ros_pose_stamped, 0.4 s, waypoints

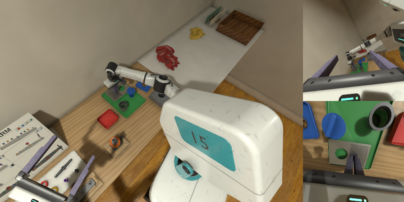R 664 -281 34, 11 -2 -99, 20 98 0, 5. L 421 163 435, 15 -99 -7, -94 -12 -32, 128. Base. Camera 155 143 961, 23 -46 -86, -86 -51 4
right_pose: {position: {x: 0.6642, y: -0.2813, z: 0.0341}, orientation: {x: 0.102, y: 0.993, z: -0.007, w: 0.054}}
right_gripper: {position: 0.0049}
left_pose: {position: {x: 0.4205, y: 0.1628, z: 0.4349}, orientation: {x: 0.469, y: -0.561, z: 0.584, w: 0.352}}
left_gripper: {position: 0.1280}
base: {forward: 0.0000, left: 0.0000, turn_left: 0.000}

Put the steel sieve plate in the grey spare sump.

right_pose: {position: {x: 0.6432, y: -0.2957, z: 0.1399}, orientation: {x: 0.213, y: 0.976, z: -0.011, w: 0.050}}
right_gripper: {position: 0.0000}
left_pose: {position: {x: 0.4200, y: 0.1629, z: 0.4351}, orientation: {x: 0.469, y: -0.561, z: 0.584, w: 0.352}}
base: {forward: 0.0001, left: 0.0001, turn_left: 0.000}
